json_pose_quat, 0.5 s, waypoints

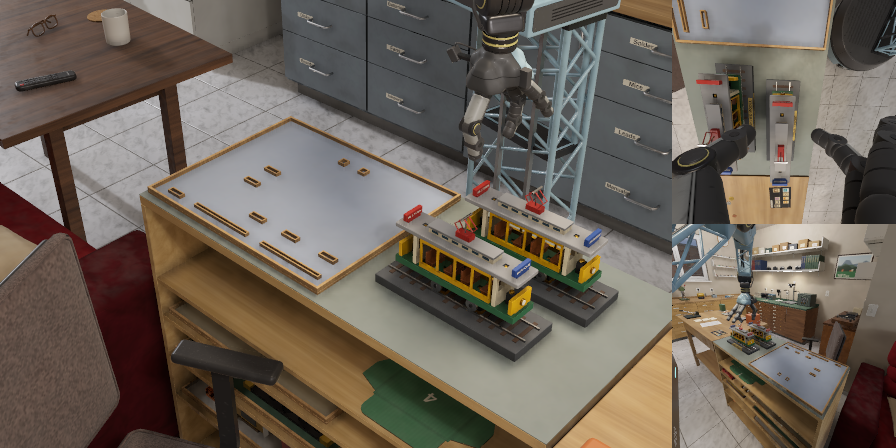R 576 565 1123, -2 0 -100, -98 -20 2, 75, tips 0 -51 176, 30 122 159, 0 48 178, -30 124 157. Camera 1609 1631 1957, -45 -69 -57, -83 56 -2
{"arm": {"position": [0.576, 0.565, 1.123], "rotation": [0.008, 0.776, -0.631, -0.007], "gripper": 0.075, "thumb": [0.000, -0.051, 0.176], "index": [0.030, 0.122, 0.159], "middle": [0.000, 0.048, 0.178], "ring": [-0.030, 0.124, 0.157]}}

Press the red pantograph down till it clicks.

{"done": true}
